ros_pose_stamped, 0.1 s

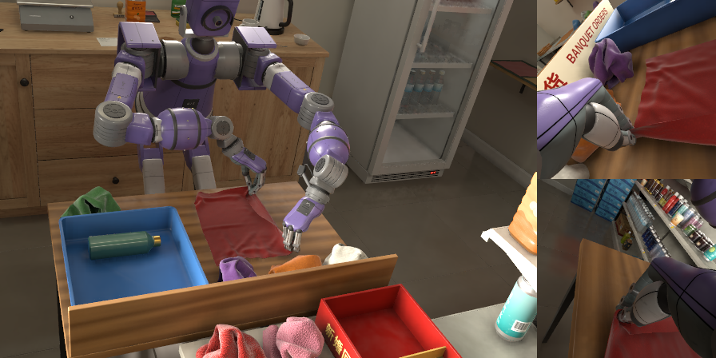R 421 94 33, 4 8 -100, 47 88 9, 0, tips 14 44 125, 22 51 126, 4 47 126, -12 47 122. L 696 94 32, 0 -2 -100, -53 85 -2, 0, tips 14 -39 125, 19 -50 125, 5 -48 126, -12 -46 122. Base. Camera 1686 -533 927, -75 40 -52, 38 91 16
right_pose: {position: {x: 0.4211, y: 0.0939, z: 0.0327}, orientation: {x: 0.242, y: 0.969, z: 0.044, w: 0.012}}
right_gripper: {position: 0.0000}
right_thumb: {thumb_x: 0.0137, thumb_y: 0.0437, thumb_z: 0.1246}
right_index: {index_x: 0.0218, index_y: 0.0514, index_z: 0.1260}
right_middle: {middle_x: 0.0038, middle_y: 0.0468, middle_z: 0.1256}
right_ring: {ring_x: -0.0124, ring_y: 0.0468, ring_z: 0.1216}
left_pose: {position: {x: 0.6959, y: 0.0938, z: 0.0324}, orientation: {x: 0.275, y: -0.961, z: 0.012, w: 0.003}}
left_gripper: {position: 0.0000}
left_thumb: {thumb_x: 0.0139, thumb_y: -0.0395, thumb_z: 0.1250}
left_index: {index_x: 0.0190, index_y: -0.0501, index_z: 0.1254}
left_middle: {middle_x: 0.0048, middle_y: -0.0480, middle_z: 0.1260}
left_ring: {ring_x: -0.0124, ring_y: -0.0465, ring_z: 0.1216}
base: {forward: 0.0000, left: 0.0000, turn_left: 0.000}

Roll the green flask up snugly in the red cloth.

right_pose: {position: {x: 0.4207, y: 0.1041, z: 0.0226}, orientation: {x: 0.243, y: 0.969, z: 0.037, w: 0.011}}
right_thumb: {thumb_x: 0.0160, thumb_y: 0.0596, thumb_z: 0.1187}
right_index: {index_x: 0.0203, index_y: 0.0415, index_z: 0.1226}
right_middle: {middle_x: 0.0044, middle_y: 0.0424, middle_z: 0.1232}
right_ring: {ring_x: -0.0124, ring_y: 0.0475, ring_z: 0.1216}
left_pose: {position: {x: 0.6956, y: 0.1046, z: 0.0224}, orientation: {x: 0.275, y: -0.962, z: 0.003, w: -0.001}}
left_thumb: {thumb_x: 0.0168, thumb_y: -0.0600, thumb_z: 0.1172}
left_index: {index_x: 0.0193, index_y: -0.0379, index_z: 0.1205}
left_middle: {middle_x: 0.0046, middle_y: -0.0420, middle_z: 0.1224}
left_ring: {ring_x: -0.0125, ring_y: -0.0470, ring_z: 0.1217}
base: {forward: -0.0001, left: 0.0001, turn_left: 0.000}
